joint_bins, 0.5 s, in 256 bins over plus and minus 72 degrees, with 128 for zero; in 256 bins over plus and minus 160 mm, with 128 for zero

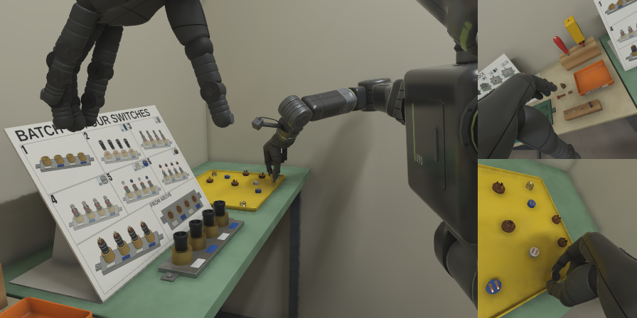R joints 107 88 -108 129 50 -93 104, 377 -453 40, 0 0 -100, 47 -88 0, 4, tips 15 33 124, 16 61 125, 7 43 70, -10 40 61, -21 40 55. L joints 108 71 -56 107 85 -101 33, 439 369 311, 0 0 -100, -100 0 0, 96, tips 15 12 123, 21 -106 124, 4 -106 125, -13 -107 122, -28 -104 102. Torso joints 216. Base. Camera 325 672 343, 13 -97 -22, -99 -13 -2

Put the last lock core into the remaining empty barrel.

141 109 135 132 146 111 134 0 128 128 128 128 127 128 128 128 125 128 129 126 128 128 126 124 128 131 129 127 128 128 255 128 128 128 128 128 128 128 128 128 128 128 128 128 128 128 131 128 128 128
